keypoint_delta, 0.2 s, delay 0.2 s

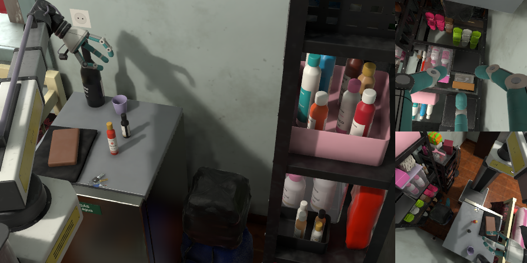R -340 1002 1428, 76 62 -20, 44 -27 86, 47, tips 0 -31 146, 27 16 147, -27 16 147. Camera 1350, -2 68 73, 100 3 0

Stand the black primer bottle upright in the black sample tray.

R500549500498501496502498504t500500500i500500500m500500500
